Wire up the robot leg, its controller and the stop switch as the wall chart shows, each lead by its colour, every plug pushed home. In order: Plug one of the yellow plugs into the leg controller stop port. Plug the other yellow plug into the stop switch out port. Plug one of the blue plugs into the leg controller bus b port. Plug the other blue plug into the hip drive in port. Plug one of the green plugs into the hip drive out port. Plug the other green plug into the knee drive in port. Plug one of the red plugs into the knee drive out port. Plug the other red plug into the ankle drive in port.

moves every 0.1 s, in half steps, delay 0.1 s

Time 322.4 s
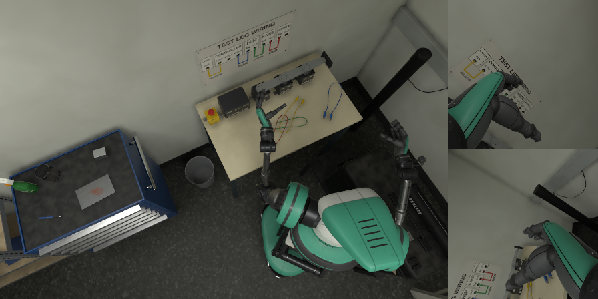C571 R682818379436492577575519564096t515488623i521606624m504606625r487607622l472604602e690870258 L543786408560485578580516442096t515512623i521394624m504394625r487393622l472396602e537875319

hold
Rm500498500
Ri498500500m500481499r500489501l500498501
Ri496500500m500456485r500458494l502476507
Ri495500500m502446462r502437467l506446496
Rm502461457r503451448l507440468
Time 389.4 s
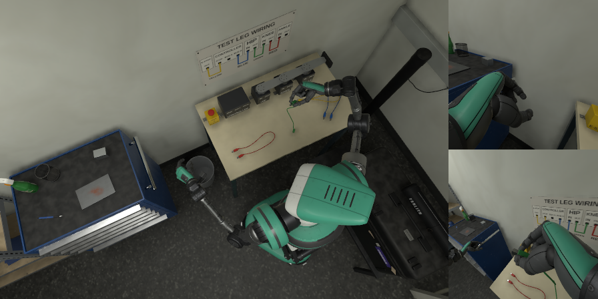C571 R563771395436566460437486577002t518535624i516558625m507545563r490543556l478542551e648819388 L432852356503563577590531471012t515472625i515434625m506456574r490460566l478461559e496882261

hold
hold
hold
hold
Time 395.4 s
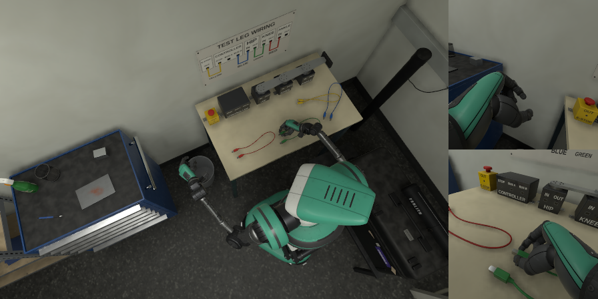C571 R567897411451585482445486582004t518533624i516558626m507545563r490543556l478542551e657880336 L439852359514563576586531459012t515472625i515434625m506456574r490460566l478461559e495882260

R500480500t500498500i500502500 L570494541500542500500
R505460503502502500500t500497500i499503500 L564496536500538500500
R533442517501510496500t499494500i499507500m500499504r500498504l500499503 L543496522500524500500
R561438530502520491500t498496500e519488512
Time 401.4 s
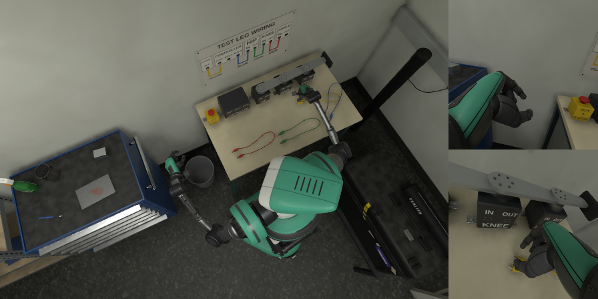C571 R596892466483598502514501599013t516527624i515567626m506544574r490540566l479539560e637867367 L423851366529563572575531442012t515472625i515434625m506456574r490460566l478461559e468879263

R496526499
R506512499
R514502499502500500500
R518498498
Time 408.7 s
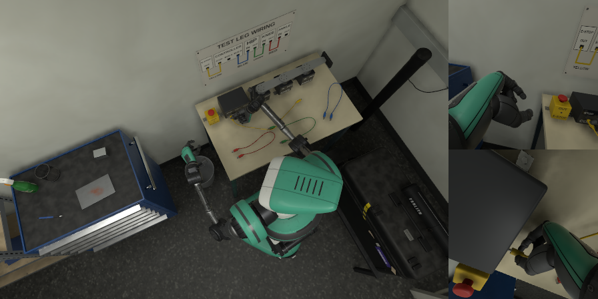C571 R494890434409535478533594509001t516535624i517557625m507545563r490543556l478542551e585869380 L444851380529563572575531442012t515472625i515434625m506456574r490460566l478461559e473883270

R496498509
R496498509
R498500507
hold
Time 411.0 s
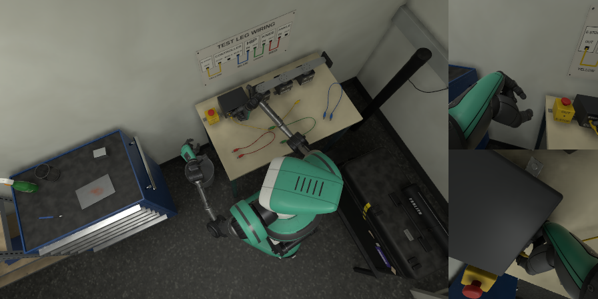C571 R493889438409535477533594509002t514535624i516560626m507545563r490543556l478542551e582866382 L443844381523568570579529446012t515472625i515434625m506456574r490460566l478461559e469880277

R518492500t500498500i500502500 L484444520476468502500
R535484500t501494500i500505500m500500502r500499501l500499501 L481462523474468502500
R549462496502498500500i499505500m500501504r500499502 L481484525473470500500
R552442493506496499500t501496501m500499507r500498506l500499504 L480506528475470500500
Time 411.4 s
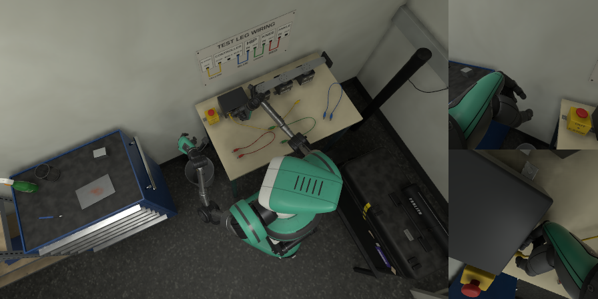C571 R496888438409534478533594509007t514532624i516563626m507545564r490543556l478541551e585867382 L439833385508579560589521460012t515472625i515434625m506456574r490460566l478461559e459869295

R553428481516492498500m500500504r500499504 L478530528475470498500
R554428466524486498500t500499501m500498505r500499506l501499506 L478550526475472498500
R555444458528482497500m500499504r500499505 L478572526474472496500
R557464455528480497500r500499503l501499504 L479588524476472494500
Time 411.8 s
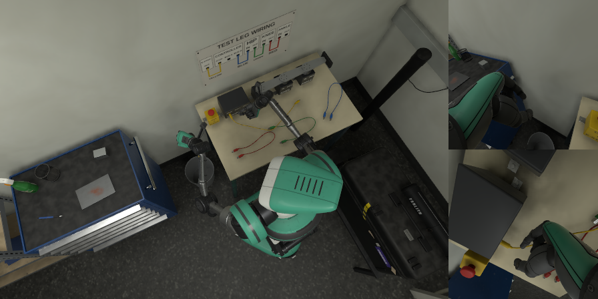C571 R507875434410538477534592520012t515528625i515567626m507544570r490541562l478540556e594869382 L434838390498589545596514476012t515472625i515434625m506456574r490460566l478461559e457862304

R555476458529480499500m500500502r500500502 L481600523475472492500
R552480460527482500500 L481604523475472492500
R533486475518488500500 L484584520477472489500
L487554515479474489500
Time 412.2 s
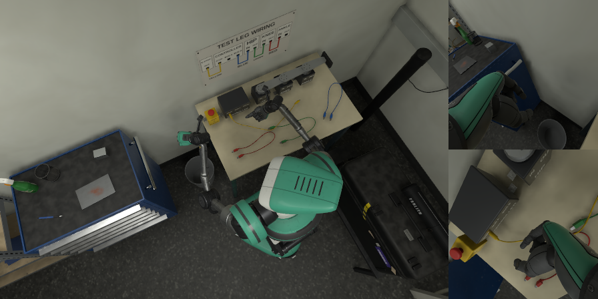C571 R519869426414544475531585542012t515527625i515567626m507543573r490540566l479539559e606872378 L430858394496596528600506494012t515472625i515434625m506456574r490460566l478461559e461862309

L492524508486482493500
hold
hold
R501498498 L501498498
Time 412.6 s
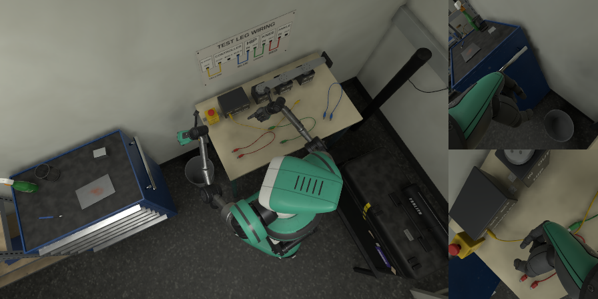C571 R520869425414545474530584546012t515527625i515567626m507543574r490540566l479539559e608872377 L428866396499598517600500507012t515472625i515434625m506456574r490460566l478461559e463860315

B500500499
L500500500 B498499492
R500500500 B495497479
B491495463
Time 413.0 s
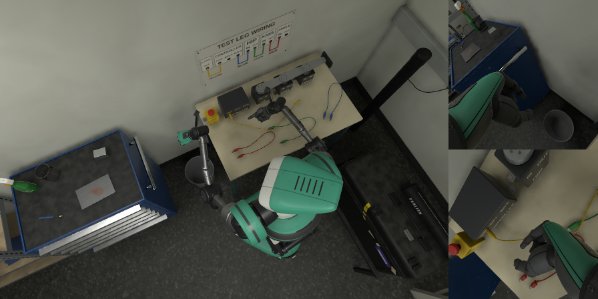C571 R522869425414545475531584546012t515527625i515567626m507543574r490540566l479539559e609872377 L429866397499598518600500506012t515472625i515434625m506456574r490460566l478461559e464860315

B488493449
B485492437
B484491429
B483491424
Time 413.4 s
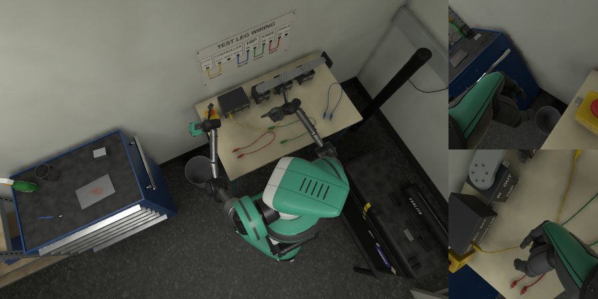C571 R544869426412545487537584541012t515527625i515567626m507543574r490540566l479539559e624872366 L449866410501598518600500492012t515472625i515434625m506456574r490460566l478461559e472860325

B482491424
B483491428
B485492435
B487493445
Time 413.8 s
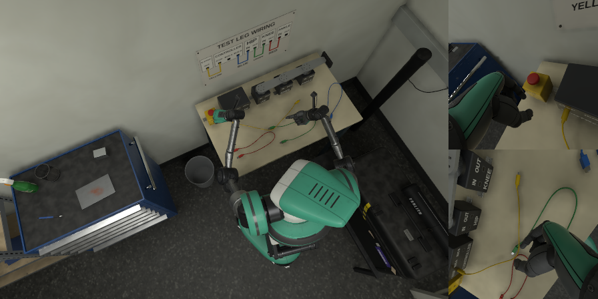C571 R579869421411545506544584532012t515527625i515567626m507543574r490540566l479539559e645872346 L483866426505598517596500472012t515472625i515434625m506456574r490460566l478461559e487860338

B490495458
B494496474
B498498488
B500500488
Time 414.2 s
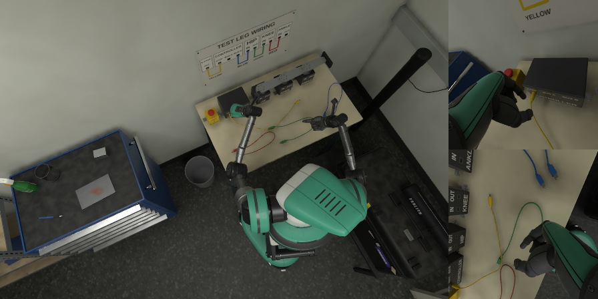C571 R599868414412545517548584527012t515527625i515567626m507543574r490540566l479539559e655872332 L504866432507598517592501460012t515472625i515434625m506456574r490460566l478461559e498860343

B500501477
B500500461
B500499448
B500500437
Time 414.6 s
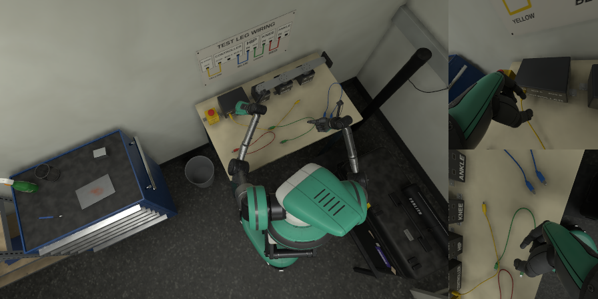C571 R607869413414545522550584523012t515527625i515567626m507543574r490540566l479539559e658872327 L513866436508598516589500454012t515472625i515434625m506456574r490460566l478461559e502860348

B500500430
B500500425
B500500424
B500501426
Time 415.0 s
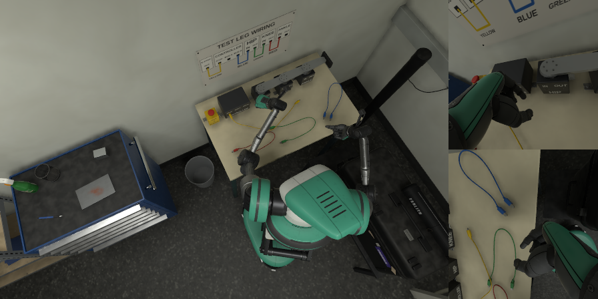C571 R632869403420545539553584513012t515527625i515567626m507543574r490540566l479539559e665872309 L545866444511598514578500438012t515472625i515434625m506456574r490460566l478461559e516860360

B500500433
B500500443
B500500456
B500500470
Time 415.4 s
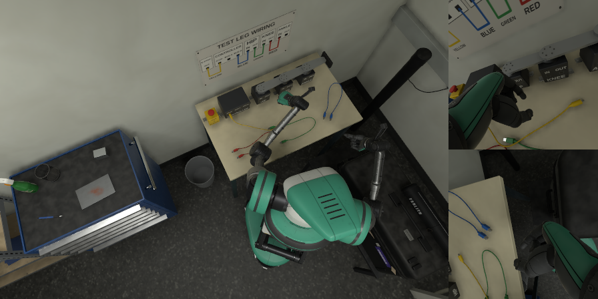C571 R654869389428545553555584503012t515527625i515567626m507543574r490540566l479539559e668872290 L576866446513598512565500424012t515472625i515434625m506456574r490460566l478461559e532860369

B500500486
hold
hold
hold
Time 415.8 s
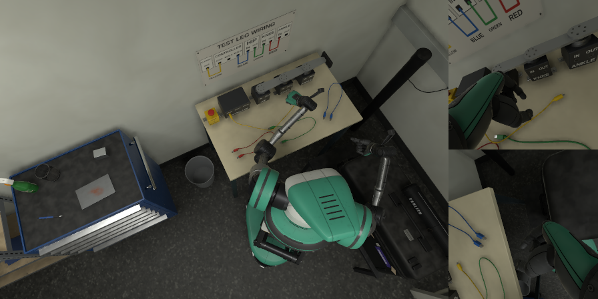C571 R660869384431545557555584500012t515527625i515567626m507543574r490540566l479539559e669872285 L585866445514598511561500420012t515472625i515434625m506456574r490460566l478461559e537860371

hold
hold
L539492492504512499500
L579484487507522496500
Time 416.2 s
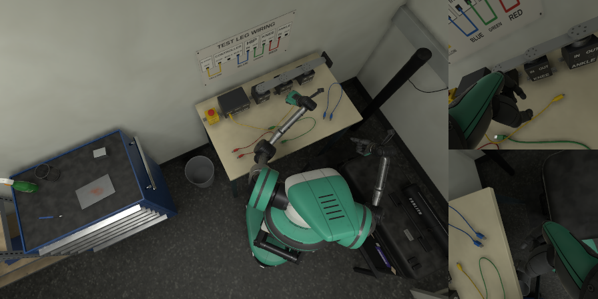C571 R660869384431545557555584500012t515527625i515567626m507543574r490540566l479539559e669872285 L585866445514598511561500420012t515472625i515434625m506456574r490460566l478461559e536860371

L602482479509528496500
L602486473507528496500
L599494467508528498500
L596498462506528499500
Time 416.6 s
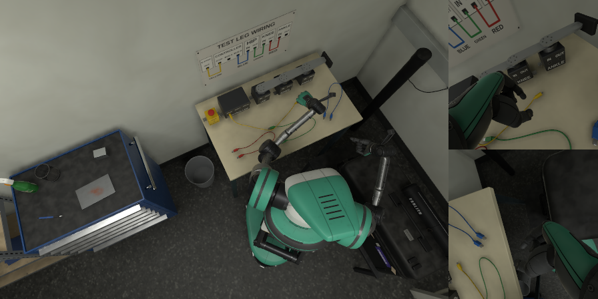C571 R660869384431545557555584500012t515527625i515567626m507543574r490540566l479539559e669872285 L603863442518597513546503411012t515472625i515434625m506456574r490460566l478461559e544858370

L592508457504528499500e530498488
L589518453502528500500
L581532451498528500500
L569544452497524503500
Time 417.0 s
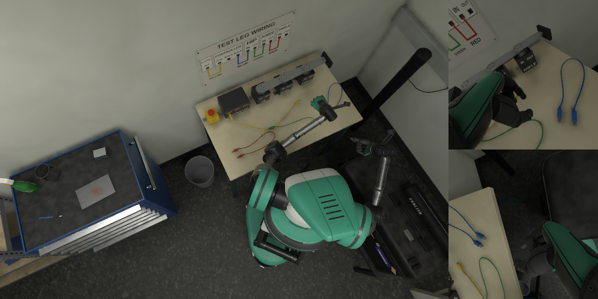C571 R660869384431545557555584500012t515527625i515567626m507543574r490540566l479539559e669872285 L622865433521597512528506404012t515472625i515434625m506456574r490460566l478461559e551857367

L546556460495518505500e504504493
L524564471492512508500e494502501
L496564491490504509500e490506500
L473566509490496509500e489514497
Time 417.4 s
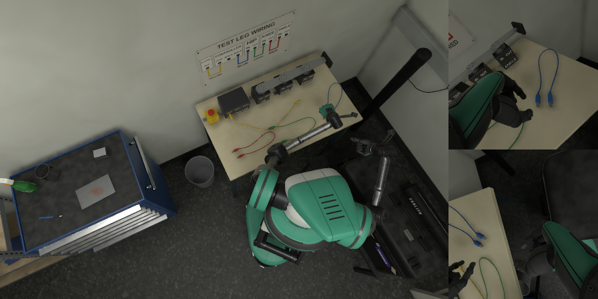C571 R660868384431545557555584500012t515527625i515567626m507543574r490540566l479539559e669872285 L633875425518598506514504401012t515472625i515434625m506456574r490460566l478461559e554858365

L453558526492486508500e482512500
L438550540494480508500e477508506
L424536552497476505500
L420524559499474502500
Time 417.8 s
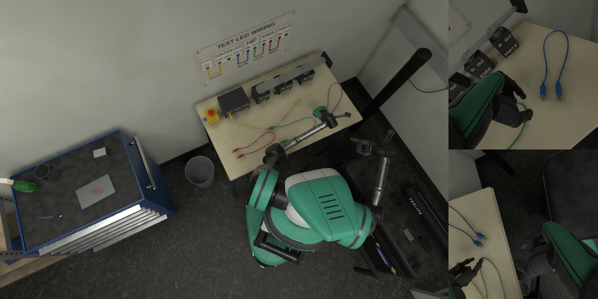C571 R660869384431545557555584500012t515527625i515567626m507543574r490540566l479539559e669872285 L625888429512599501522498402012t515472625i515434625m506456574r490460566l478461559e550861365

L417510564500470500500
L417500564501470498500
L417490564503470497500
L419484563505470497500
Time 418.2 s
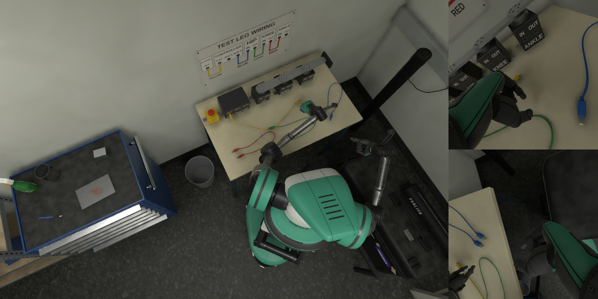C571 R660869384431545557555584500012t515527625i515567626m507543574r490540566l479539559e669872285 L608891442511599503541498409012t515472625i515434625m506456574r490460566l478461559e545861368

L421476563507470494500
L426476557509472494500
L453482536505482497500
hold
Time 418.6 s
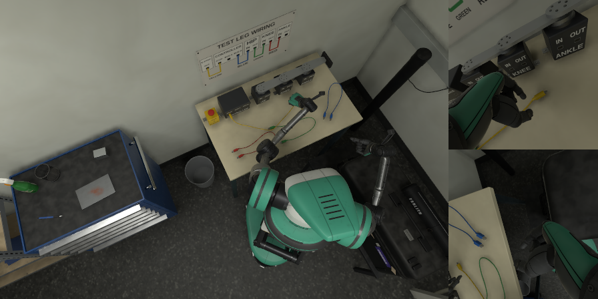C571 R660869384431545557555584500012t515527625i515567626m507543574r490540566l479539559e669872285 L592887455514599509559499419012t515472625i515434625m506456574r490460566l478461559e540859371

hold
L501500498
L502504501
L515522511
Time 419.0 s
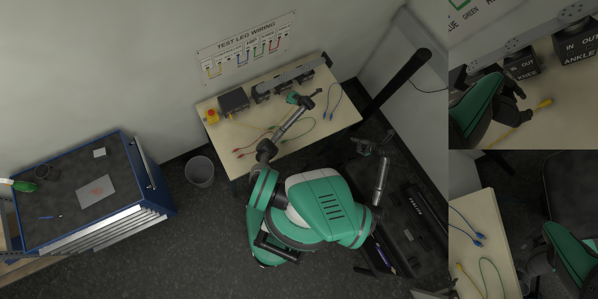C571 R660869384431545557555584500012t515527625i515567626m507543574r490540566l479539559e669872285 L590886456514598511561500421012t515472625i515434625m506456574r490460566l478461559e539858372

L530542521502498500500
L535554524
L530552520502498500500
L517540510500498500500
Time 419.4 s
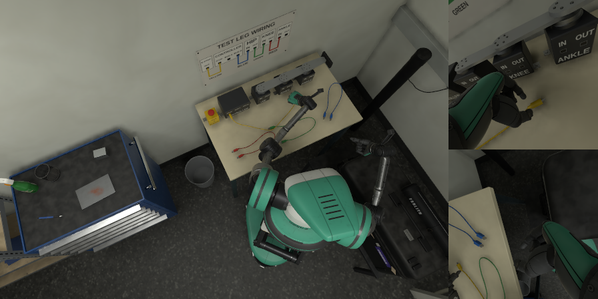C571 R660869384431545557555584500012t515527625i515567626m507543574r490540566l479539559e669872285 L594893460514598511562500421012t515472625i515434625m506456574r490460566l478461559e545855372

L505526505
hold
hold
hold
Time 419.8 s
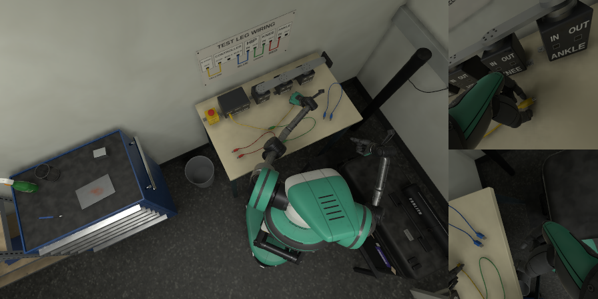C571 R660868384431545557555584500012t515527625i515567626m507543574r490540566l479539559e669872285 L597898461514598511562500422013t515473625i515434625m506456574r490460566l478461559e549853372

hold
L498508500t500494500i500505500
L498506500
L498506500i500505500
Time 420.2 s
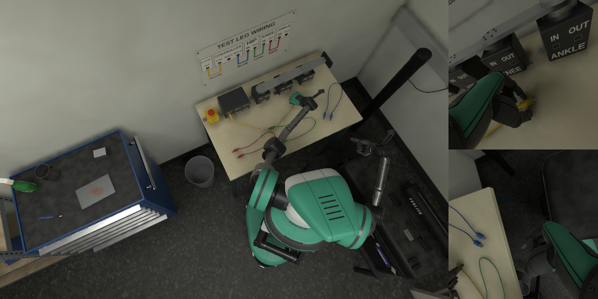C571 R660868384431545557555584500012t515527625i515567626m507543574r490540566l479539559e669872285 L597898462514598511562500422012t515472625i515435626m506456574r490460566l478461559e549853372

Lt501492499i501506500
Lt500493499i501505500
Lt500493499i501506500
Lt500494498i500505498
